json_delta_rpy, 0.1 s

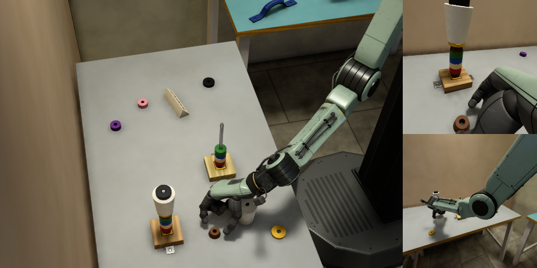R 710 261 839, 33 31 -89, 68 -73 0, 30, tips 20 22 149, 19 90 150, 8 52 89, -13 49 79. Camera 1012 1035 2228, -20 -61 -77, -95 30 1

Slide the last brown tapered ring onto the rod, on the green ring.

{"arm": {"position": {"x": 1.5, "y": 1.5, "z": -5.5}, "grip": 0.24, "thumb": {"thumb_x": -1.0, "thumb_y": 1.9, "thumb_z": 0.0}, "index": {"index_x": 0.3, "index_y": -1.5, "index_z": 0.2}}}
